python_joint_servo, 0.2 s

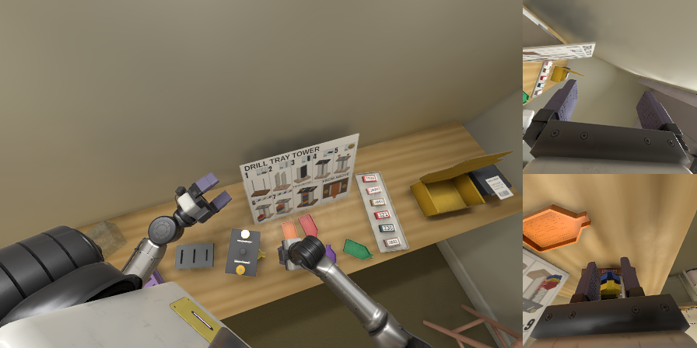R joints 29 28 -82 105 -132 72 123, 265 -31 69, -21 24 -95, -76 -65 0, 34. L joints -44 2 9 139 89 -20 25, 293 235 317, 96 -26 4, 3 27 96, 94. Torso joints 681. Base. Camera 208 32 866, 32 22 -92, 56 -83 0
right.servo_j([0.507, 0.481, -1.429, 1.830, -2.296, 1.261, 2.143])
right.gripper.move(0.034)
left.servo_j([-0.774, 0.031, 0.157, 2.432, 1.560, -0.347, 0.442])
left.gripper.move(0.094)
torso.move(0.681)
base.move(0.000, 0.000, 0.000)

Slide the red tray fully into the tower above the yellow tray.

right.servo_j([0.631, 0.470, -1.530, 1.769, -2.219, 1.302, 1.826])
left.servo_j([-0.774, 0.030, 0.156, 2.430, 1.566, -0.347, 0.433])
torso.move(0.682)
